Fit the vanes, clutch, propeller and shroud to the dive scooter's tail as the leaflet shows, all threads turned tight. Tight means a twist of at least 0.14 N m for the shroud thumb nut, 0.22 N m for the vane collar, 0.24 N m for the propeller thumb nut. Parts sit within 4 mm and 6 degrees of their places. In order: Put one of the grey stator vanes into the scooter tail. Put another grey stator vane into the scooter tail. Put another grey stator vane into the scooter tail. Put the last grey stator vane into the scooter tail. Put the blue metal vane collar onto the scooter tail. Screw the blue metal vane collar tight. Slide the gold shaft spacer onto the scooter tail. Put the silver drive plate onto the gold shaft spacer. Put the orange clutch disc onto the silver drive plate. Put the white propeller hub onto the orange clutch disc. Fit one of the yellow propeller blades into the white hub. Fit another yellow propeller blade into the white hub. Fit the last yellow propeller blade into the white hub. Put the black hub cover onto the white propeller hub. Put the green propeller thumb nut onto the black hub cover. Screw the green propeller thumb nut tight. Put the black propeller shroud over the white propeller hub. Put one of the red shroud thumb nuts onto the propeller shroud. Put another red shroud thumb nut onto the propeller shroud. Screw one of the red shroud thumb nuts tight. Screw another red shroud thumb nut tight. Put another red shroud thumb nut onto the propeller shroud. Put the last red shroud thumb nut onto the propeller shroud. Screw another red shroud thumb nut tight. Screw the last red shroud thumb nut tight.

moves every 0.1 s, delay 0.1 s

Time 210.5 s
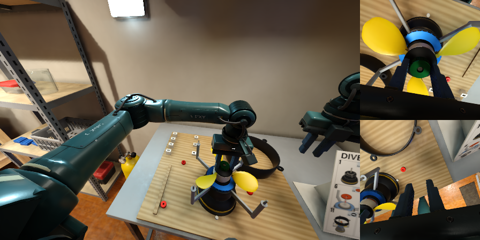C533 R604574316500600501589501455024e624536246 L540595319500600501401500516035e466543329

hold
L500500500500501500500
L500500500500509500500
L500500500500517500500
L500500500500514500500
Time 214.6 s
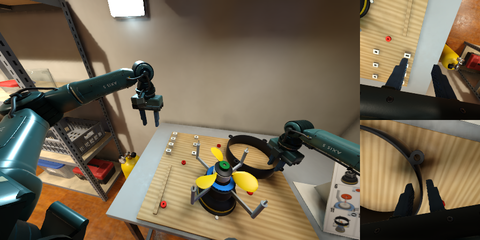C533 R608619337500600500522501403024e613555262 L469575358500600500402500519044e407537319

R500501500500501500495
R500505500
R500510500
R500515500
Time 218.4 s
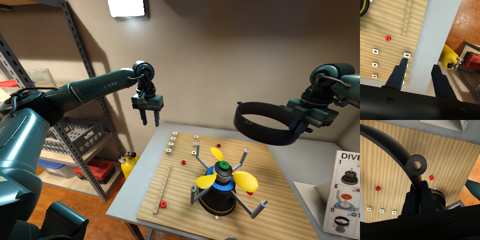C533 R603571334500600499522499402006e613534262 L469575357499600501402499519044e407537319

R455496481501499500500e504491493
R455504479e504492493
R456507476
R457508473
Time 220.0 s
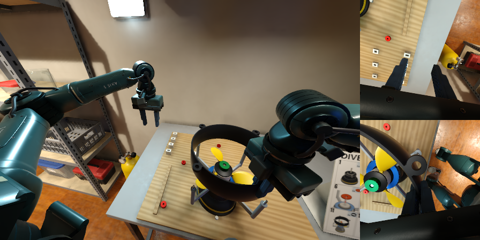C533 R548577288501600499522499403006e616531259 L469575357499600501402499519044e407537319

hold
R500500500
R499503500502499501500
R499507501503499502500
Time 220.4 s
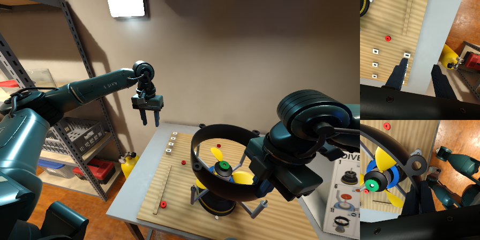C533 R548577288500600500522500403006e616531259 L469575357499600501402499519044e407537319

R500513501503499501500
R500518500
R500519500
R500519501
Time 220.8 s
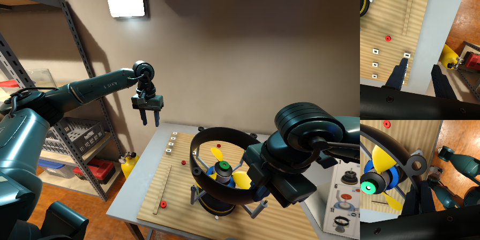C533 R548583288499600501524502403006e617534258 L469575357499600501402499519044e407537319

R500520501
R499519500
R500516500e501507499
R500511500e500502499
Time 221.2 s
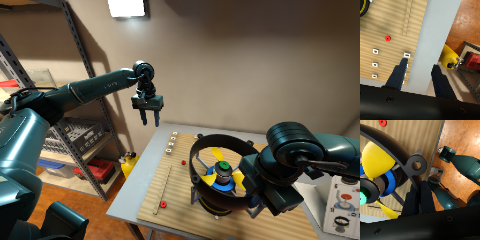C533 R548592289499600501524501403006e617539259 L469575357499600501402499519044e407537319

R500506500
hold
hold
hold
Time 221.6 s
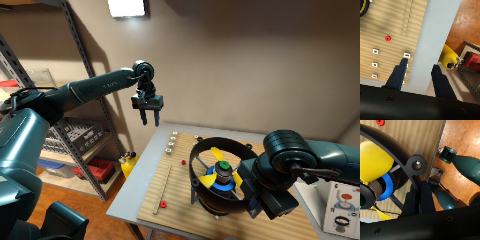C533 R548595289499600501524502403006e617540258 L469575357499600501402499519044e407536319

R500500501501500501500
R500501501
R500502500
R500503500
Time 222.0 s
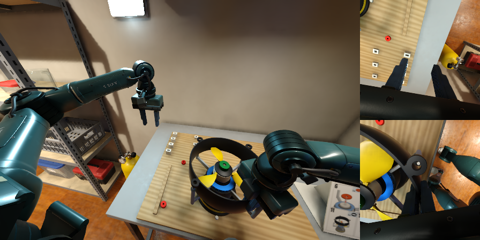C533 R548596289498600501524501403006e617541258 L469575357499600501402499519044e407536319

R500504500
R500504501
hold
hold
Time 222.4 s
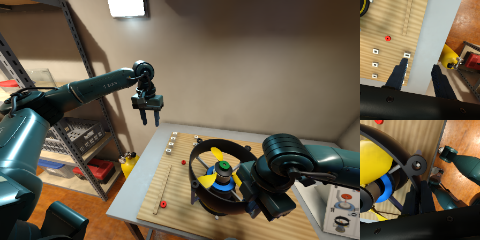C533 R548598289498600501524502403006e617542258 L469575357499600501402499519044e407536319

hold
R500506500
R500511500
R500508500
R500503501500500500510
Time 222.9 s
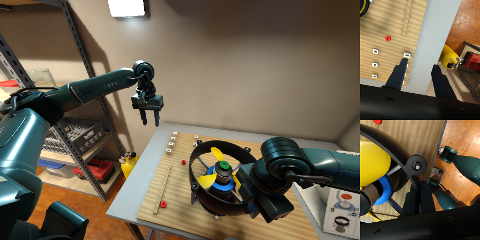C533 R548600289498600501524502403006e617543258 L469575357499600501402499519044e407537319

hold
R500500499500500500500
R500500499
hold
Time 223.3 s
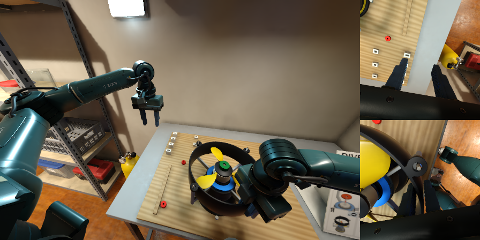C533 R548601289499600501524501403016e617544259 L470575357499600501402499519044e407537319

hold
R500488500 L507511501500490500500
R500474500 L514524501500478500500
R502465501 L519532501500471500500
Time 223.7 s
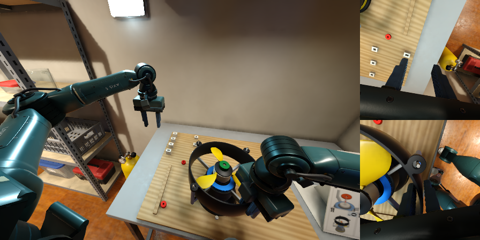C533 R548597289499600501524501403016e617543259 L472578358499600500400499508044e408537320

R507462503500500501506 L521535501500468500500
R521467507499501505500 L522537501500466500500
R536475512498501508509 L523538501500465499500
R545487519497502511500 L523537501501465499500
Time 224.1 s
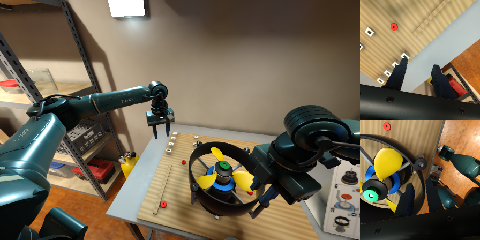C533 R554582291494600500523502403026e620536254 L481594358499600500408499460044e414542323

R547496527497502512507 L522537502501465500500e518513507
R541499538497502513500 L522537502500466500500e520513507
R531502545497502512505 L522537501500466500500e520513506
R522513547497502511500 L522538501500465500500e521516505
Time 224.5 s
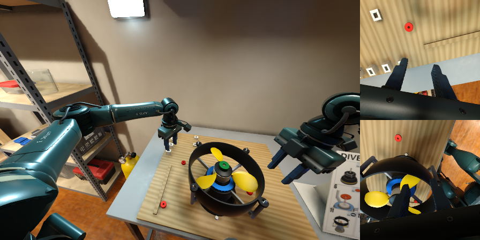C533 R573580305474597496520501402041e626540243 L491611359499600500441499419044e422549326

R516526543498502509500 L522537502501465499500e522519504
R509543528499501505500 L523537502501465500500
R503556512 L522536501500467500500
R500561503500500500500 L519530500500472500500
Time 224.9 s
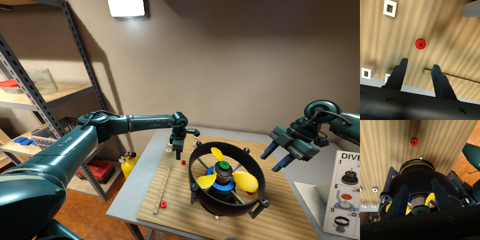C533 R580594319463593494518500402042e622546251 L501627359499600500490500400044e433557328

R499561501 L514523501501478500500
R499561501 L507513501501488499500
R499558500 L502504500
R500550500
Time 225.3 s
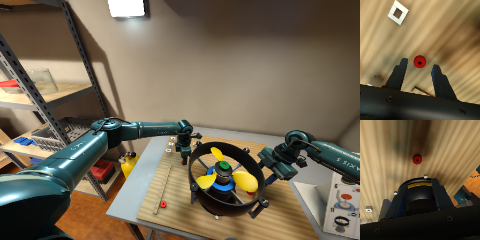C533 R579621320463593493518500402042e620558252 L506636359500600500517500401044e440563328

R500538500 L500499500500500500500
R500521500
hold
R500499500
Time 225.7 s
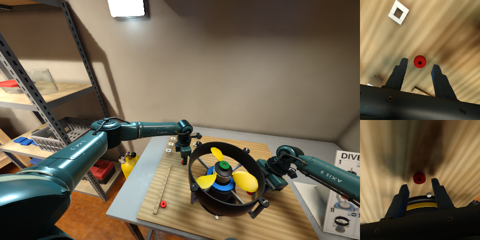C533 R579635320463593493518500402042e617565253 L506636359500600500517500402044e440563328

hold
hold
hold
R500509500500500500492 L500506500500500500491
R500517500 L500511500500500500490
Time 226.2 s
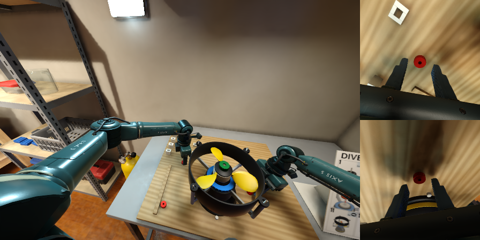C533 R580634320464593494518500402042e617565253 L506635359500600500517500401044e440563328

R499513500 L500514500
R500505500 L500513500
L499508499
R500500500 L500502500
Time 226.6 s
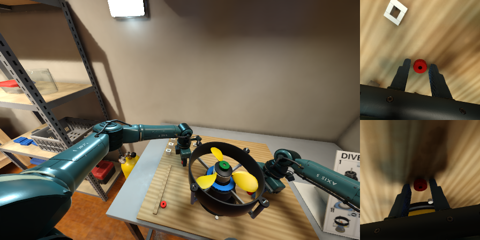C533 R579639320464593494518500402034e616568254 L506641359500600500517500401034e441565327

hold
R500499500501500500480 L500500500500500500480
hold
R500500500500500500500
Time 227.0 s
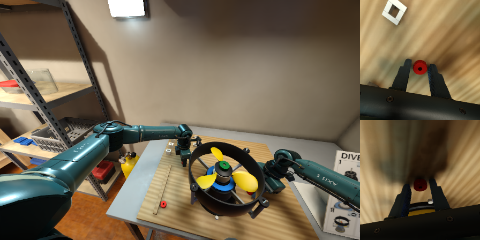C533 R579639320464593494518501402030e616567253 L506641359500600500517500401027e441566327

hold
hold
hold
hold
R500501500500500500490
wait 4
R500483500e505489499 L501481500
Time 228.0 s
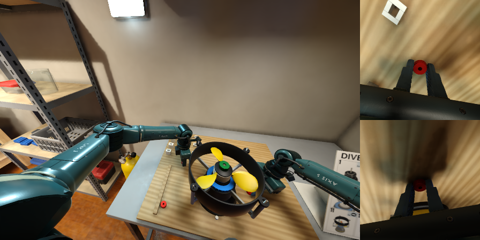C533 R580639320464593494518501402022e616567253 L506641359500600500517500401023e441566327

R500465500 L501462500
R500451500 L500448500500499500500
R500447499 L500443498500497500500
R500443500 L501442491500488500500
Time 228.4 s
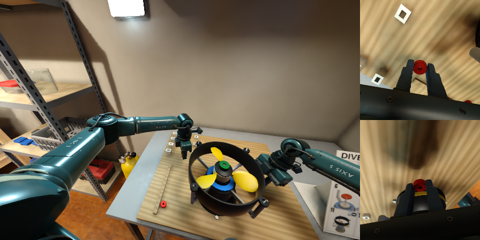C533 R580623320464593495518501402022e619561252 L506624359500600501518501402023e438559329

R500444499 L501447483499476501500
R499445493 L501457478499468501500
R498449483 L503466477499464500500
R496461468 L507471479499463500500
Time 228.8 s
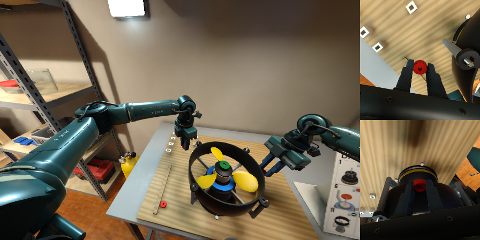C533 R579598318464593494518501402022e622551250 L506602351500600500554500416023e435550329

R492474456500500501500 L512472483499462500500
R483481453 L517472488499462500500e515486503
R472484456500500501500 L521473494499462500500e519485503
R461485465 L524475498499462500500
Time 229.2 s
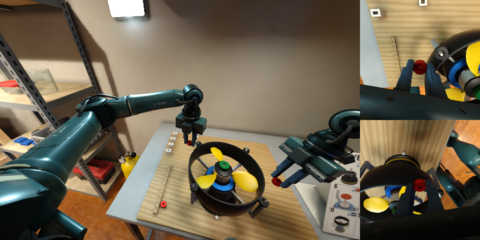C533 R573587299463593495517502402022e628546238 L512590345500600500591500459023e437545330

R456488474500500501500 L524480499499465500500
R464498483 L517496500499476500500
R478506491 L509512500499487500500
R490506497 L503512500500495500500
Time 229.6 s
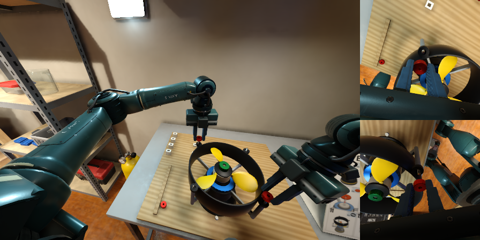C533 R557584289463593496517503402022e628544237 L521585345501600498600499502023e447541331

R497503500
L500500500
L500500500500500500500
R502501500 L500501502
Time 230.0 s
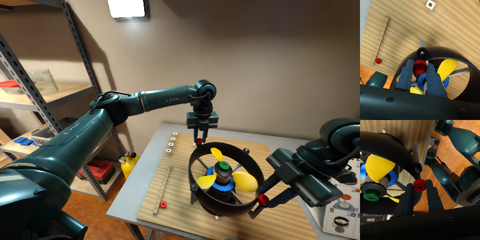C533 R556585289463593496517502402022e628545238 L521588345501600499600499504023e447543331

R508503501 L500503508
R513505502501500500500 L500505513
R509506502 L500506510
R503505501500500500500 L500505504
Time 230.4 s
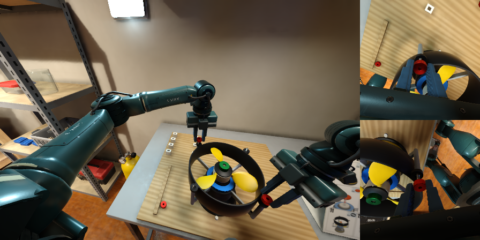C533 R559587289462593496518503402022e629546236 L521589348501600498600499504023e448543331

R500505500 L499505501
R500505500 L500505500
R500505500 L500505500
R500506500 L500505500
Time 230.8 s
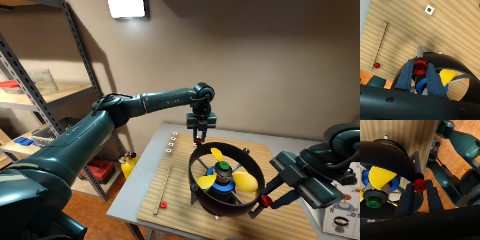C533 R560589289463593496518503402022e629546235 L521591349501600499600499504023e448544331

R499503500
hold
L500501500
hold
R500500500
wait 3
R500500500500500500511 L500501500500524500500
